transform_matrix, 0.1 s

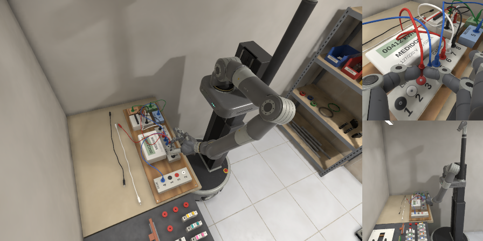R 402 93 949, 58 -68 -45, -78 -62 -7, 4, tips 0 -16 159, 30 95 177, 0 11 161, -30 94 176. Base. Camera 715 671 1952, -34 -55 -76, -90 41 11
matrix: 0.232 -0.780 0.581 0.402 -0.390 -0.622 -0.679 0.093 0.891 -0.069 -0.448 0.949; gripper: 0.004; thumb: 0.000 -0.016 0.159; index: 0.030 0.095 0.177; middle: 0.000 0.011 0.161; ring: -0.030 0.094 0.176
base: 0.000 0.000 0.000

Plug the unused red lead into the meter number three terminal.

matrix: 0.229 -0.777 0.587 0.400 -0.375 -0.626 -0.683 0.097 0.898 -0.064 -0.435 0.945; gripper: 0.000; thumb: 0.000 -0.007 0.153; index: 0.030 0.094 0.177; middle: 0.000 -0.004 0.152
